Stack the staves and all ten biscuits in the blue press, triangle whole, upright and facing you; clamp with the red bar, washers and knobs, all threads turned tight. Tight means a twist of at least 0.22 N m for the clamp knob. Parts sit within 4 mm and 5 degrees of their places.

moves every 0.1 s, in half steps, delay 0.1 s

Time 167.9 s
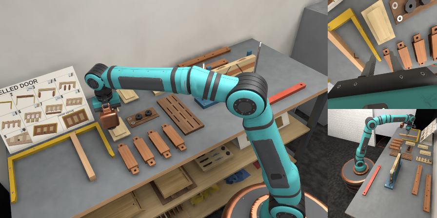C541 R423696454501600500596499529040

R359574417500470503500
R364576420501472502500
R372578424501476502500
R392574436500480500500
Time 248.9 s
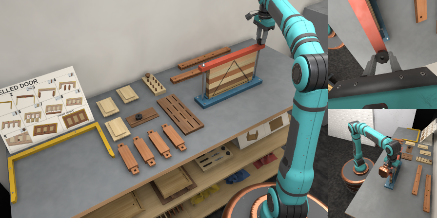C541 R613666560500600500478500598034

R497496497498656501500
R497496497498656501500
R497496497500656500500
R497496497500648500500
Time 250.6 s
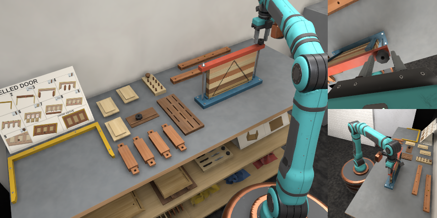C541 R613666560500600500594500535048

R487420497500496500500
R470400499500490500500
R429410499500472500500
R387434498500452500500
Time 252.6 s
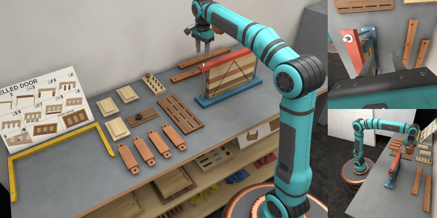C541 R533669540501600500432501574048

R401558440500392503500
R399558438500392500500
R399556438500392500500
R396556438501394502500
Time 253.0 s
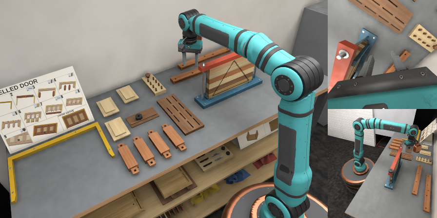C541 R517678531501600500403501524048

R396554438500394503500
R395554436500394503500
R392554436498394501500
R391554434498396501496
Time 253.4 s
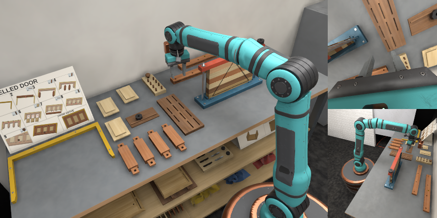C541 R501687521501600500406501467048

R387554433498398501500
R386554431498400501500
R383554431500402503500
R382558429498404501500
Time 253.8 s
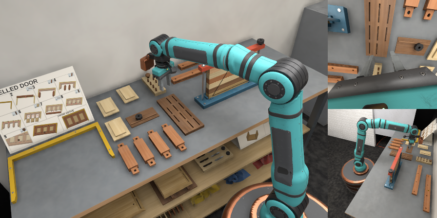C541 R484696511501600500438501421044

R380560428500408503500
R380566428498414501500
R384570432498422501500
R395572439498432501500
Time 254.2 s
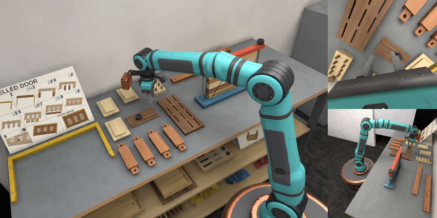C541 R465706500501600500484500401044

R419568453500448503500
R446558467500464503500
R471538480500480503500
hold
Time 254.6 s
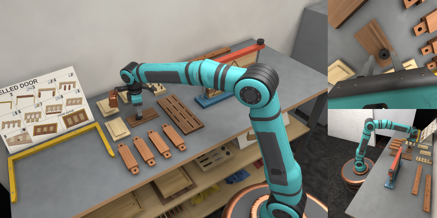C541 R450717492501600500517500401044

R496506495500496500500
hold
hold
hold
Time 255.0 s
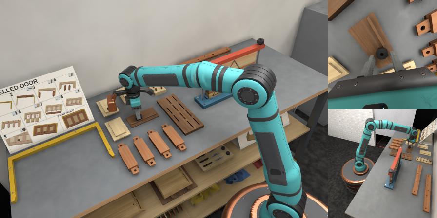C541 R449720490500600500521500402044

hold
R503496500
R504496502
R506496501
R506496501
hold
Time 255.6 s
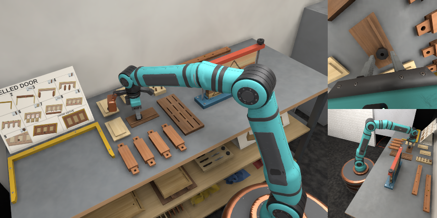C541 R449720491500600500521500402044

hold
hold
R502510499
R502524499
R502530499
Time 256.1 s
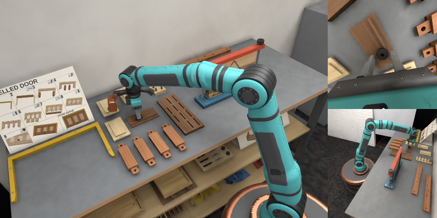C541 R449720491500600500521500402044

R503526500500502500500
hold
hold
hold
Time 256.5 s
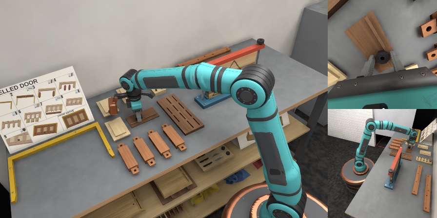C541 R449725491501600500520500402044

R502498499500500500460
R502498499500500500460
R502498499500500500465
hold
R502494499
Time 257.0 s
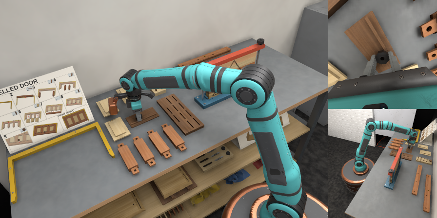C541 R449725491501600500520500402034

R502482499
R504462499500498503500
R515432503500492503500
R532410507500482500500
R554400515500472500500
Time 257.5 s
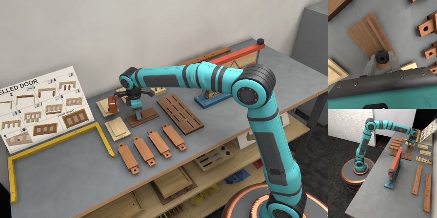C541 R449721491500600500521500402034

R572400521500462500500
R583408525500456500500
R587416524500452500500
R587426524500450500500
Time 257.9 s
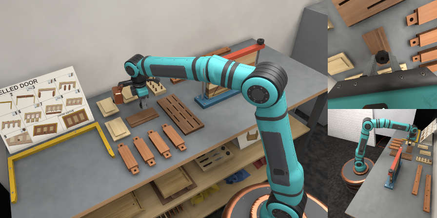C541 R459706494499600500538500408034

R587430524500450500500
R584434524502448499500
R582438523500448497500
R580440522500448497500
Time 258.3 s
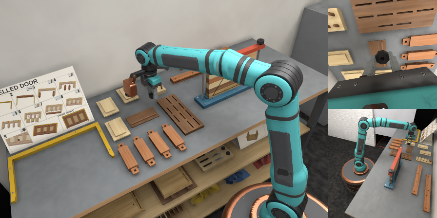C541 R472695498499600500562500421034

R580442522499448498500
R580442522500448500500
R580444522500448500500
R579444523500448500500
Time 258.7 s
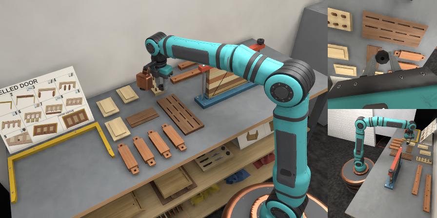C541 R484686501500600500582500442034

R579444523502448499500
R579444523502448499500
R580444522502448499500
R583442522500448500500
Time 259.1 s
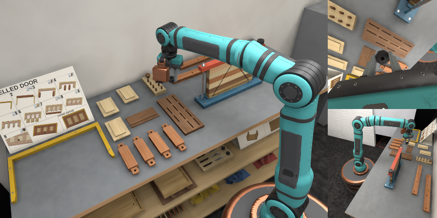C541 R496678505500600500595500468034

R584442524500448500500
R587440524500448500500
R590440524502448499500
R597440526502450499500
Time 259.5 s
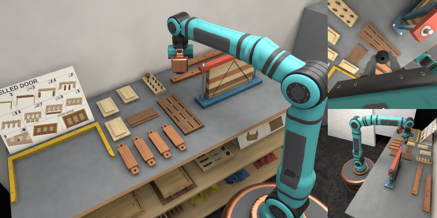C541 R508669509499600500600501496034

R602442529502452499500
R605450530500456497500
R601462528500462497500
R579486523500472497500
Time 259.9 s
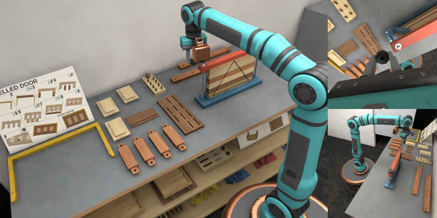C541 R523661513499600500597501522034

R553506513500482500500
R526514507
hold
hold
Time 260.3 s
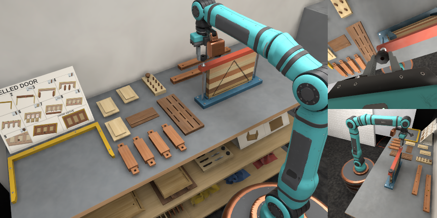C541 R533660517500600500594500535034

hold
R503498497
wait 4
R500498497
hold
hold
R500506497
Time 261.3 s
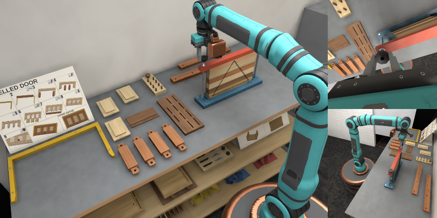C541 R534661517500600500594500535034

R502512499
R502516499
R502514499
R502512499
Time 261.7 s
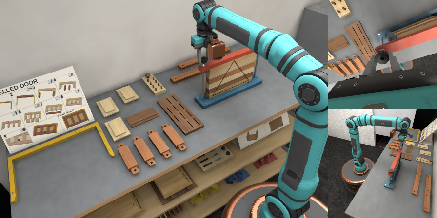C541 R534663517500600500594500535034

R502512499
R502512499
R502512499
hold
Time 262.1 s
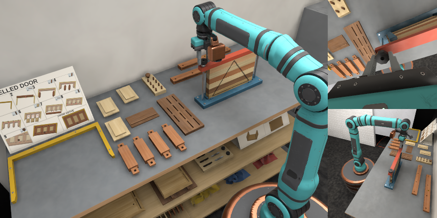C541 R534665517500600500594500535034

hold
hold
R500502497500544500500
R500502497500586500500
R500502497500624500500
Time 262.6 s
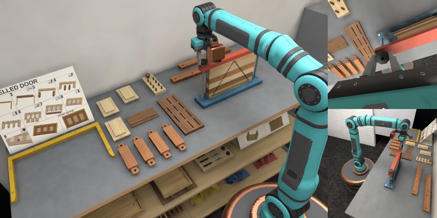C541 R534665517500600500595500532034

R500502497500638500500
R500502497500644500500
R500502497500646500500
R500502497500648500500
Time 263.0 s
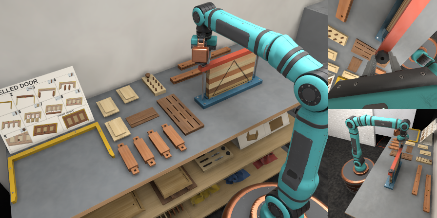C541 R534665517500600500594500465034

R500502497500648500500
R500502497500646500500
R500502497500646500500
R500502497500646500500
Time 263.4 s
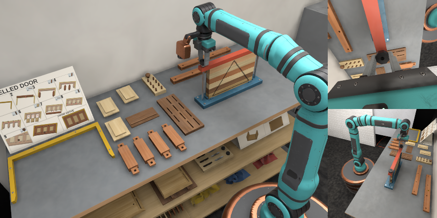C541 R534665517500600500541500409034

R500502497500646500500
R500502497500646500500
R500500497500648500500
R500500497500648500500
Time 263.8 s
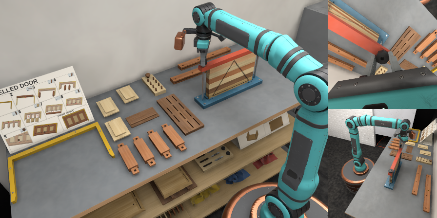C541 R534666517500600500465500406034

R500500497500648500500
R500500497500646500500
R500500497500646500500
R500500497500646500500
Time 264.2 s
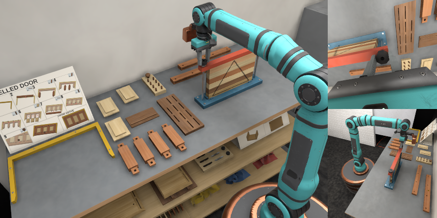C541 R534666517500600500409500459034

R500500497500646500500
R500500497500646500500
R500500497500648500500
R500500497500648500500
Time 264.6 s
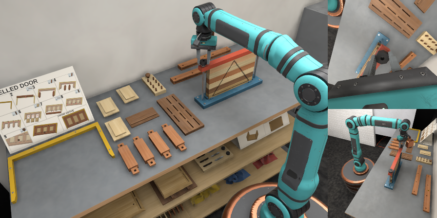C541 R534666517500600500406500535034

R500500497500648500500
R500500497500646500500
R500500497500646500500
R500500497500646500500
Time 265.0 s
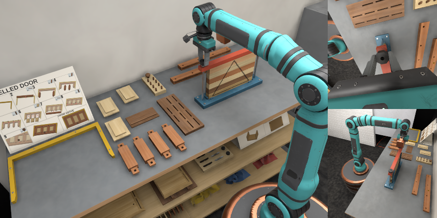C541 R534666517500600500459500591034

R500500497500646500500
R500500497500646500500
R500500497500640500500
R500500497500604500500
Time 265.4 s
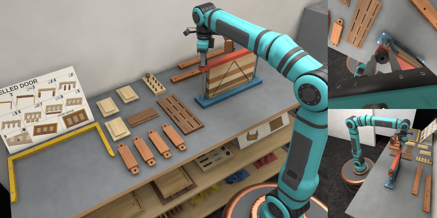C541 R534666517500600500535500594034

R500500497500562500500
hold
hold
hold
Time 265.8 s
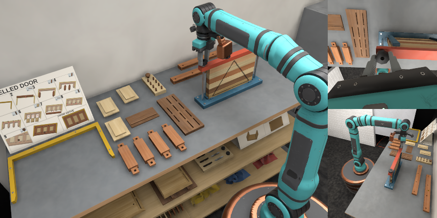C541 R534666517500600500572500569034

hold
R500500497500500500510
hold
hold
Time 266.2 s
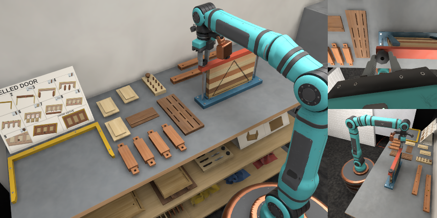C541 R534666517500600500573500568043

hold
R502496499500492500500
R502496499500454500500
R502496499500410500500
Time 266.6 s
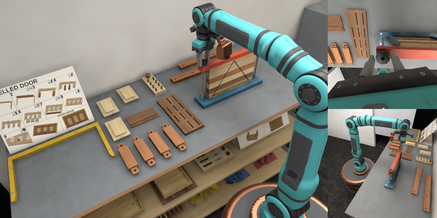C541 R534666517500600500572500570044

R503498497500374500500
R503498497500356500500
R503498497500350500500
R502498499500348500500
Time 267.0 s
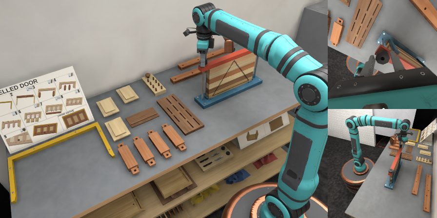C541 R534666517500600499516500599044

R502498499501348502500
R502498499501348502500
R502498499501348502500
R502496499501348502500
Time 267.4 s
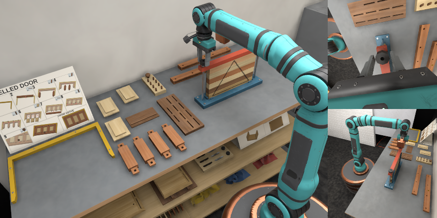C541 R534666517500600499438500579044

R500498497500348500500
R500498497500348500500
R500498497501348502500
R502498499501348502500
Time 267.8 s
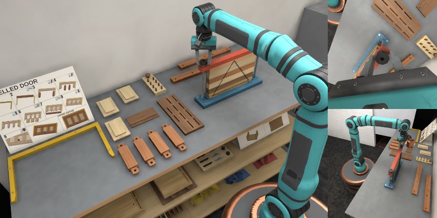C541 R534666517500600499400501508044

R503496497501348502500
R503496497500348500500
R502498499500348500500
R502498499500348500500
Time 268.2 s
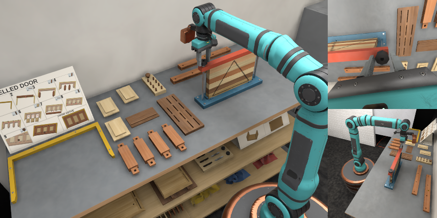C541 R534666516500600500426500433044

R502498499500348500500
R502498499498348501500
R502498499498348501500
R502498499498348501500
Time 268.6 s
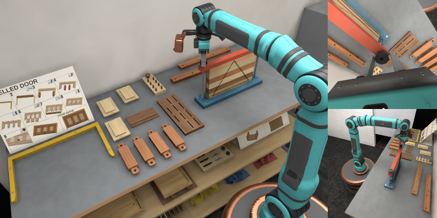C541 R534666516500600500499500400044

R502498499500348500500
R502496499500348500500
R502498499500346500500
R502498499500352500500
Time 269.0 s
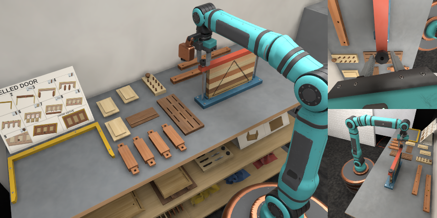C541 R534666516500600500573500431044

R502500499500378500500
R502500499500410500500
R502500499500446500500
hold
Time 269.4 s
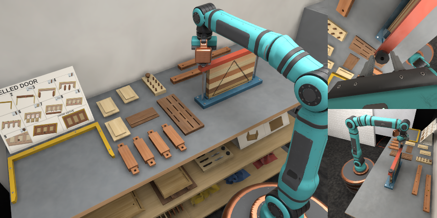C541 R534666517500600500599500489044

hold
R500498497500498500460
R500498497500500500460
R500498497500500500464
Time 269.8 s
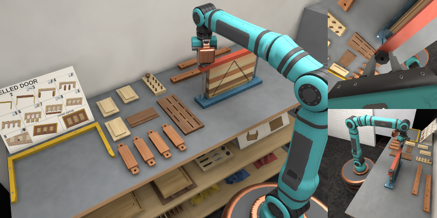C541 R534666517500600500600500497035

hold
R502498499500508500500
R502498499500544500500
R502498499500586500500
R502498499500622500500
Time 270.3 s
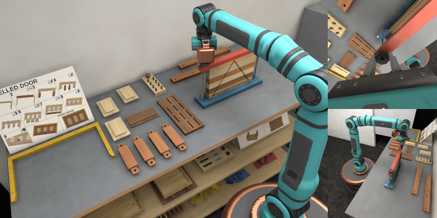C541 R534666517500600500600500492034

R500498497500638500500
R500498497500642500500
R500498497500644500500
R502498499500644500500
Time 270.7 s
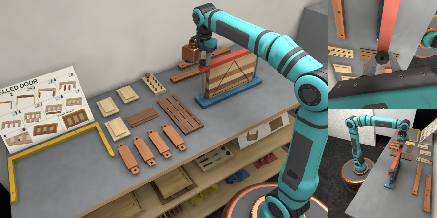C541 R534666517500600500572500431034

R503498497500646500500
R503498497500646500500
R502498496500646500500
R502498496500644500500
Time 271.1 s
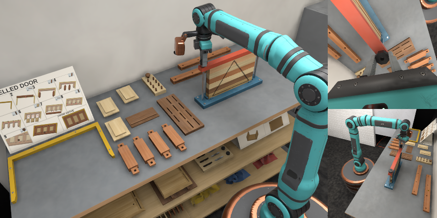C541 R534666517500600500502500400034

R502498496500644500500
R502496496500644500500
R502496496500646500500
R502496496500646500500
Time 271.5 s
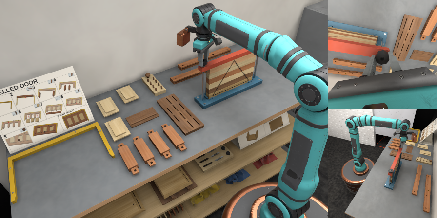C541 R534666517500600500431500428034

R502496496500646500500
R502496496500644500500
R502496496500644500500
R502496496500644500500
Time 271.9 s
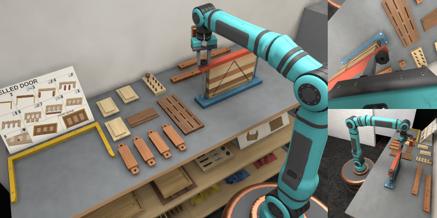C541 R534666517500600500400500498034

R502496496500646500500
R502496496500646500500
R500496497500646500500
R500496497500646500500
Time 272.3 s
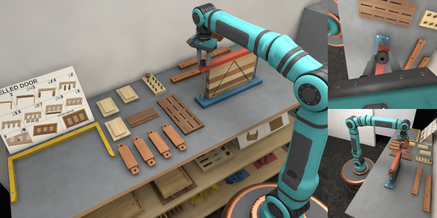C541 R534667517500600500428500569034

R500496497500646500500
R500496497500644500500
R500496497500644500500
R500496497500644500500
